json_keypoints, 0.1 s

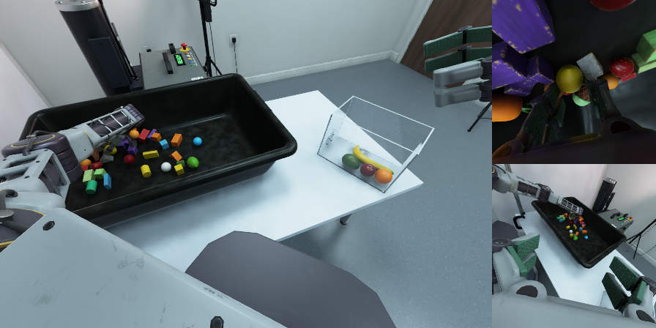R 510 -91 550, -1 85 -52, 100 -1 -4, 112. L 464 870 56, -28 69 -67, -92 -38 0, 45. Camera 97 34 705, 60 27 -75, 41 -91 0
{"right": {"points": [511.2, -193.5, 612.9, 443.9, -90.5, 552.8, 575.7, -92.1, 547.2]}, "left": {"points": [497.9, 787.7, 135.9, 434.2, 857.9, 55.5, 493.9, 882.5, 55.6]}}

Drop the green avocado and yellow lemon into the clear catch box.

{"right": {"points": [511.2, -193.5, 612.8, 443.9, -90.5, 552.7, 575.7, -92.1, 547.2]}, "left": {"points": [497.8, 787.8, 135.9, 439.0, 859.9, 55.4, 489.0, 880.6, 55.6]}}
